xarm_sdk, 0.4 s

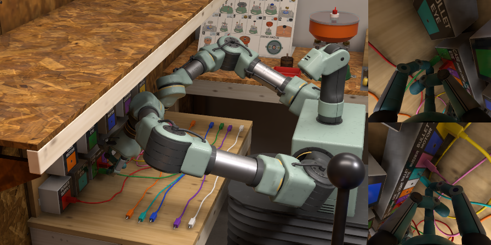R 612 -33 38, 55 4 -84, -83 -6 -55, 13, tips 0 28 100, 9 3 144, -5 2 144. L 612 135 37, 52 1 -86, 86 1 52, 13, tips 0 -28 100, 7 -3 143, -7 -3 143. Base. Camera -33 1433 846, 28 -86 -42, -95 -30 -1
right.set_servo_cartesian([612.0, -33.0, 37.6, -146.8, 0.1, -86.0])
right.set_gripper_position(75)
right.move_thumb(0.0, 27.9, 100.2)
right.move_index(8.6, 3.4, 143.6)
right.move_middle(-5.5, 1.6, 144.1)
left.set_servo_cartesian([612.0, 135.4, 37.4, 149.0, 0.0, 90.8])
left.set_gripper_position(79)
left.move_thumb(0.0, -28.1, 100.2)
left.move_index(6.7, -3.4, 142.9)
left.move_middle(-7.4, -3.4, 143.0)
base.move(0.0, 0.0, 0.0)

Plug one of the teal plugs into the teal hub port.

right.set_servo_cartesian([618.0, -33.5, 39.3, -146.7, 0.1, -86.2])
right.set_gripper_position(0)
right.move_thumb(0.0, 28.0, 100.1)
right.move_index(2.8, 3.4, 141.0)
right.move_middle(1.9, 0.3, 140.4)
left.set_servo_cartesian([618.4, 135.6, 38.8, 149.0, 0.1, 90.8])
left.set_gripper_position(0)
left.move_thumb(0.0, -28.0, 100.2)
left.move_index(-3.3, -1.9, 137.7)
left.move_middle(1.4, -3.0, 138.8)
